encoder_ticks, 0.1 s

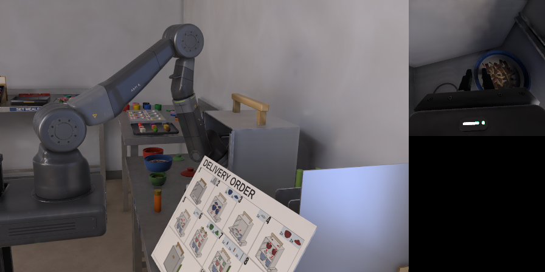R joints -15 64 96 -125 32 -31, 670 108 823, 66 -27 -70, -26 -96 12, 23. Torso joints 508. Base. Camera 167 -1004 1306, 27 93 -24, 96 -28 3
1872,2781,3144,622,2413,1690,23,508,0,0,2048

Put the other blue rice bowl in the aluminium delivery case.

1868,2768,3149,638,2410,1675,23,508,0,0,2048
